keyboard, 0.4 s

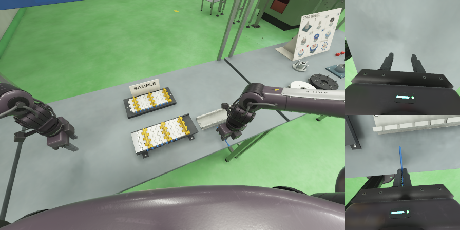R 252 609 283, 0 100 0, 93 0 36, 3. L -423 553 233, 0 100 0, -40 0 92, 50. Base. Camera 665, 0 83 56, 100 0 0

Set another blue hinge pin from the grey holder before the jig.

R> a86 s35 x3 L> a1
